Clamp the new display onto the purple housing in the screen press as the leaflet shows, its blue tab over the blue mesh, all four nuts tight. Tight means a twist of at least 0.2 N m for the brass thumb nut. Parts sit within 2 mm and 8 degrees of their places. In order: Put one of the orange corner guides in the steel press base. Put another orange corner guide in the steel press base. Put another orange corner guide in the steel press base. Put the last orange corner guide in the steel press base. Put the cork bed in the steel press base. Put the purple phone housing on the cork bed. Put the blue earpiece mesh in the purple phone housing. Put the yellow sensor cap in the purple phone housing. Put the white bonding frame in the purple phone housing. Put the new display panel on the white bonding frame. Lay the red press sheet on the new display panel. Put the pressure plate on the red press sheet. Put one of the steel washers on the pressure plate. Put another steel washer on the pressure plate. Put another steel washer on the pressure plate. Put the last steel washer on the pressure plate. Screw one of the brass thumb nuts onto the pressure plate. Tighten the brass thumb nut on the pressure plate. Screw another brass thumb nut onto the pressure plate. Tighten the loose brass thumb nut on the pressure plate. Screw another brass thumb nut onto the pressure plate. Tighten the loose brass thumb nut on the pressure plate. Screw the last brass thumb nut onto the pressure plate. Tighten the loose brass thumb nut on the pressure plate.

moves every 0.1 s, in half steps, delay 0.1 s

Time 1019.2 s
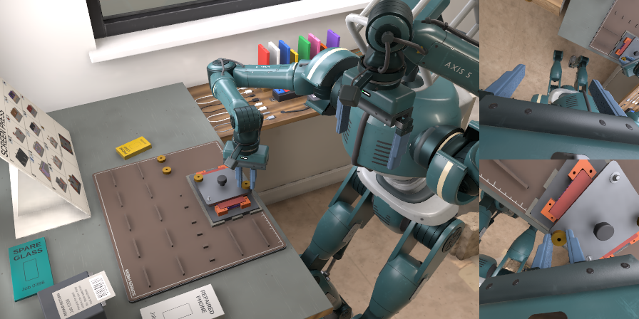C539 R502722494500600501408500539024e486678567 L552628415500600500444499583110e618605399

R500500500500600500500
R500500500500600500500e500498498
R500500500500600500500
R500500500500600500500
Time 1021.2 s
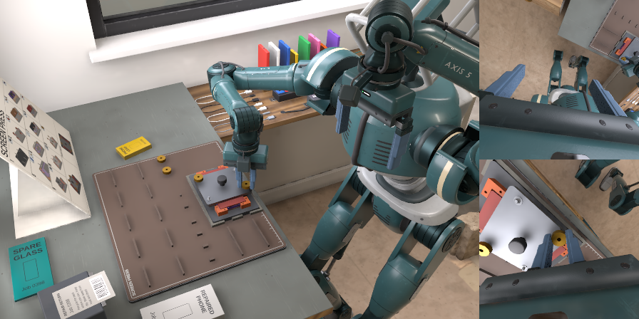C539 R502722494501600501596499473023e485679566 L552628415500600500444499583110e618606399

R500500500500544500500
R500500500500530500500
R500500500500498500500 L500500500
hold
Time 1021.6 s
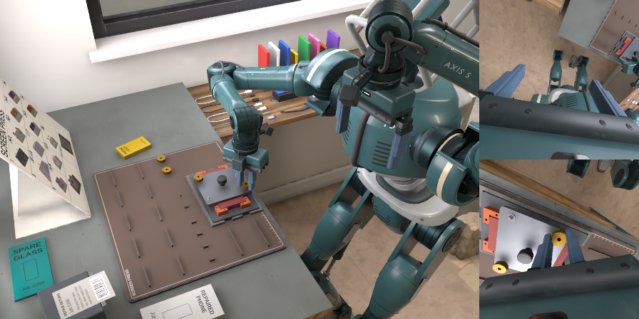C539 R502722494501600501586499449023e486679566 L552628415500600500444500583110e618606399

R500500500500494500500
hold
hold
R500500500500512500504
R500500500500526500500
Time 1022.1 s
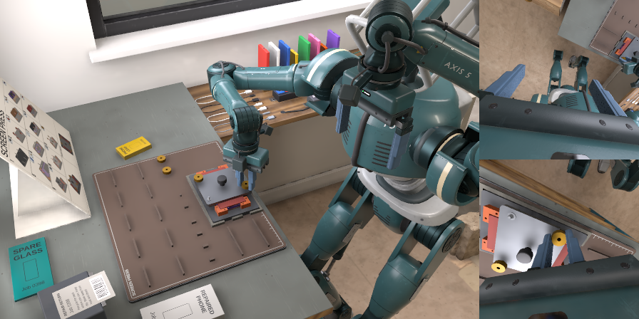C539 R502722494501600501588499452023e486679566 L552628415500600500444499583110e618606399

R500500500500534500500
R500500500500534500500
R500500500500536500500
R500500500500534500500
